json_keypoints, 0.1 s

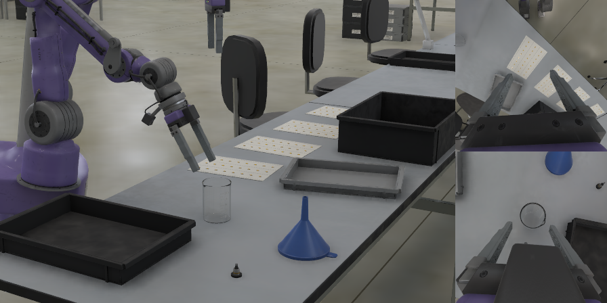R 278 -454 141, 38 -31 -87, -63 -78 0, 80. L 408 -68 357, 0 0 -100, 0 100 0, 80. Camera -121 -2162 692, 25 92 -29, 97 -26 0
{"right": {"points": [232.6, -417.0, 245.6, 309.5, -415.4, 140.7, 246.7, -493.2, 141.2]}, "left": {"points": [407.7, -68.1, 477.5, 407.7, -18.2, 357.5, 407.8, -118.2, 357.5]}}

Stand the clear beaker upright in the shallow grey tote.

{"right": {"points": [229.0, -416.9, 240.0, 306.6, -417.6, 135.7, 242.2, -494.1, 136.2]}, "left": {"points": [407.9, -68.2, 477.4, 407.9, -18.2, 357.4, 408.0, -118.2, 357.4]}}
